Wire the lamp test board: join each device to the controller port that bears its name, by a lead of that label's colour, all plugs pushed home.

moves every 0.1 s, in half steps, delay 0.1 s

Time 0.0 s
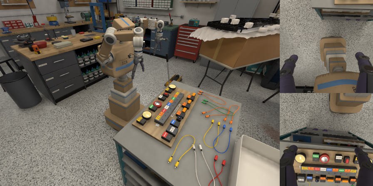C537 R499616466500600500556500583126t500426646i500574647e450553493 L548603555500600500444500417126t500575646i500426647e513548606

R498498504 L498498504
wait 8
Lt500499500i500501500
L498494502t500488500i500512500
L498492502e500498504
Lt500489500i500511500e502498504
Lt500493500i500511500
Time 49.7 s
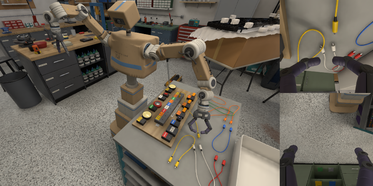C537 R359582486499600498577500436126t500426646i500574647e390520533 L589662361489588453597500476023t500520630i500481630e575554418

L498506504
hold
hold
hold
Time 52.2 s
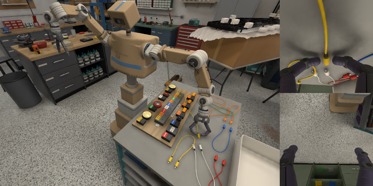C537 R359582486499600498577500436126t500426646i500574647e390520533 L598679369489588453597500478023t500520629i500481630e584569421

Lt500500501i500500501
L498498504
hold
Lt500495501i500504501
hold
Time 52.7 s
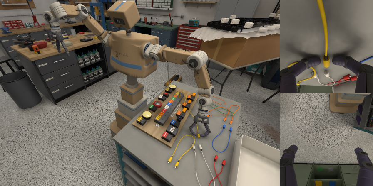C537 R359582486499600498577500436126t500426646i500574647e390520533 L597679369490588453597499478022t500520630i500481630e584569421

Lt500496500i500505500
Lt500497500i500505500
Li500505500
Lt500500501i500500501
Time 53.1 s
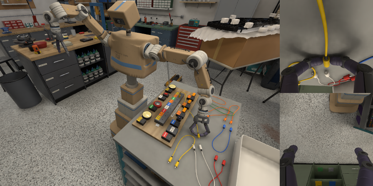C537 R359582486499600498577500436126t500426646i500574647e390520533 L597680369490588453597500478012t500514630i500486630e584569421

Lt500495496i500511494
Lt500488491i500521485
L500494502t500482486i500528477
L500478502t500486490i500523483
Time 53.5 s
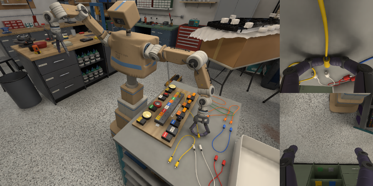C537 R359582486498600498577500436126t500426646i500574647e390520533 L597680369490588453597500478008t500513628i500488629e584569421

L498458502t500488493i500520488
L498440502t500491496i500515492
L498432504t500492496
L500422504i500514492
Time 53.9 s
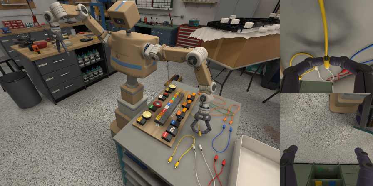C537 R359582486498600498577500436126t500426646i500574647e390520533 L597669369490588453598499478008t500513629i500488630e579561419

L502416502t500490494i500517490
L500418502t500488492i500520487e465450494
L500430502t500486491i500523484e469460495
L498456502t500484489i500525481e482476498
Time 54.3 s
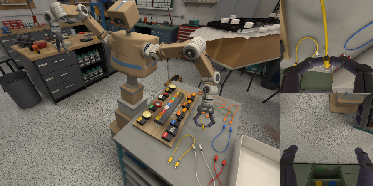C537 R359582486498600498577500436126t500426646i500574647e390520533 L598655369490588453598499478008t500513629i500489630e574552418

Li500525482
L500496504t500488493i500520487
Lt500491495i500515491
Lt500492495
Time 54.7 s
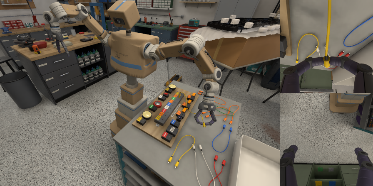C537 R359582486498600498577500436126t500426646i500574647e390520534 L598652369490588453597500478008t500513629i500489630e572549418

Li500514491
B496500500
B487500500
B477500500
B468500500
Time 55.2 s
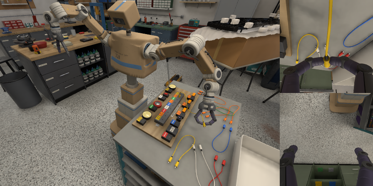C537 R359582487499600499577500436126t500426646i500574647e391520535 L598652370490588453597499478008t500513629i500489630e574549420

B460499500
B451499500
B445500500
B439500501
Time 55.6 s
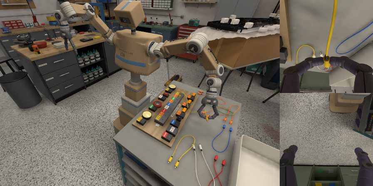C537 R370581500498600498577500436126t500426646i500574647e401520548 L609652383490588453598500478008t500513629i500489630e584549433

B434499501
B430499500
B429499500
B427499500
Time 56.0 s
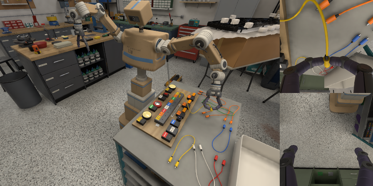C537 R387581521498600498577500436126t500426646i500574647e418520569 L626652404490588453598500478008t500513629i500489630e601549453

B427499500
B429500500
B433500501
B437499501
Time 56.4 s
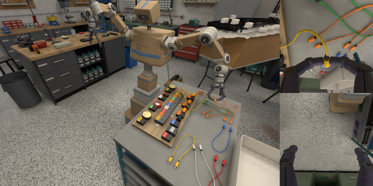C537 R406582545498600498577500436126t500426646i500574647e437520592 L645652428490588453598500478008t500513629i500489630e620549477

B440499500
B448499500
B455500500
B464500500
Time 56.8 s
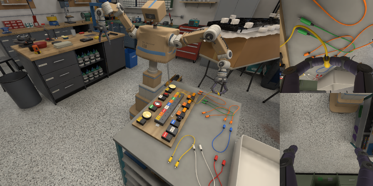C537 R423582566498600498577500436126t500426646i500574647e455520614 L662652449490588453598500478008t500513629i500489630e638549499

B472500500
B481500500
hold
hold
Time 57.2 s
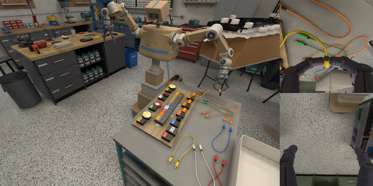C537 R430582573498600498577500436126t500426646i500574647e460521620 L669652456490588453598500478008t500513629i500489630e643549506

hold
hold
hold
hold
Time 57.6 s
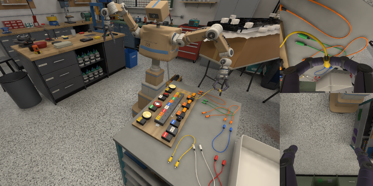C537 R429582573499600499577500436126t500426646i500574647e461520620 L668652456490588453598500478008t500513629i500489630e643549506

L500496504
hold
hold
hold
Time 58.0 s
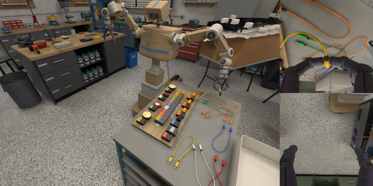C537 R429582573498600498577500436126t500426646i500574647e461520621 L669652456490588453598500478008t500513629i500489630e643549506

hold
L483478506499492508500
L461458510500482518500e476468500
L443442514501472526500e464456502
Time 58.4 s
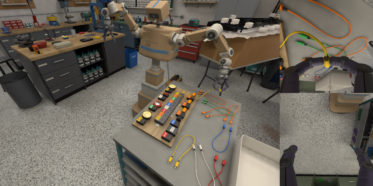C537 R430582573498600498577500436126t500426646i500574647e460520621 L667651456489587453598502480008t500513629i500489630e643547506

L431438517503464534500t500491495i500516490e463452508
L427442515504462538500t500489493i500519487e462460506
L425450516504460542500t500487492i500521485e464466506
L425462516506462542500t500485490i500524482e466476501
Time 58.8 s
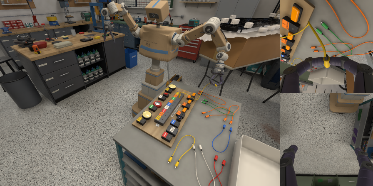C537 R429582573499600498577500436126t500426646i500574647e460520621 L654639459482585450597523504008t500513629i500489630e634537507

L423470516508462541500t500483489i500526479e472480503
L423476516510464543500t500482487i500529476e481480506
L423482516510464543500t500483488i500527478e489484507
L427490517510464541500t500486491i500523483e483496496
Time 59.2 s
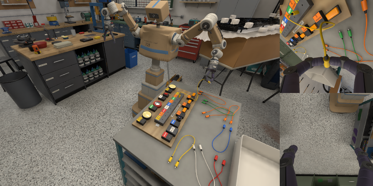C537 R429582573498600498577500436126t500426646i500574647e461520621 L638633462471581448581549532008t500513629i500489630e628532508

L425494518512464543500t500490494i500518488e483502492
L429496515514466543500t500492496i500515491
L429496515516466543500
L429496515516468543500
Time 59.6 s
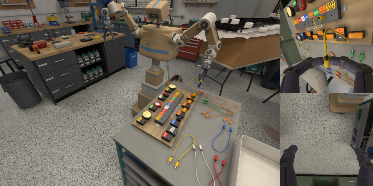C537 R429582573499600498577500436126t500426646i500574647e461520621 L622632464462575446552566555008t500513629i500489630e626531508

L427498515517468545500
L429498515519470544500
L427496517521470544500
L425496518522470542500
